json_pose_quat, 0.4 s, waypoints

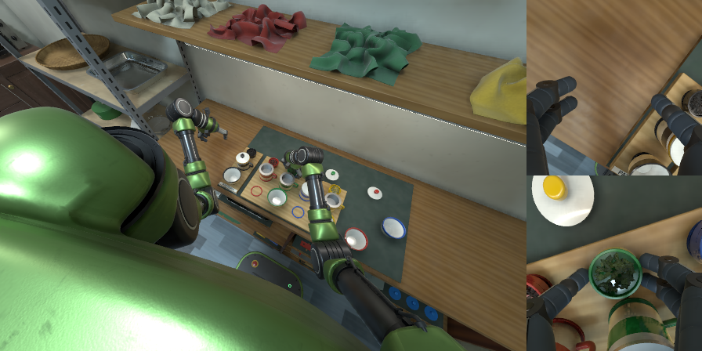R 573 137 890, 17 -4 -98, -22 -98 0, 51, tips 0 -34 145, 12 34 147, -12 34 146. L 503 532 988, 27 15 -95, 50 -87 0, 79, tips 0 49 145, 12 -48 147, -12 -47 147. Base. Camera 93 36 1630, 45 25 -86, 49 -87 0
{"right": {"position": [0.573, 0.137, 0.890], "rotation": [0.009, 0.990, -0.108, 0.087], "gripper": 0.051, "thumb": [0.000, -0.034, 0.145], "index": [0.012, 0.034, 0.147], "middle": [-0.012, 0.034, 0.146]}, "left": {"position": [0.503, 0.532, 0.988], "rotation": [0.039, -0.954, -0.257, -0.151], "gripper": 0.079, "thumb": [0.000, 0.049, 0.145], "index": [0.012, -0.048, 0.147], "middle": [-0.012, -0.047, 0.147]}, "base": [0.000, 0.000, 0.000]}

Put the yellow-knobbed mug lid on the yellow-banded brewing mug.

{"right": {"position": [0.581, 0.139, 0.916], "rotation": [0.009, 0.990, -0.117, 0.081], "gripper": 0.064, "thumb": [0.000, -0.041, 0.145], "index": [0.012, 0.039, 0.147], "middle": [-0.012, 0.040, 0.146]}, "left": {"gripper": 0.080, "thumb": [0.000, 0.050, 0.145], "middle": [-0.012, -0.049, 0.147]}}
